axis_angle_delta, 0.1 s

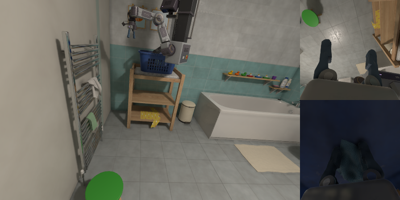R 436 -270 926, 0 0 -100, 97 -25 0, 34. L 353 369 1323, 0 0 -100, 0 -100 0, 72. Base. Camera -482 1412 1303, 43 -80 -41, -85 -51 12

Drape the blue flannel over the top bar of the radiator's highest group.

right position: 0.0 0.0 -0.3; rotation: -0.14 -0.99 0.03 0.1
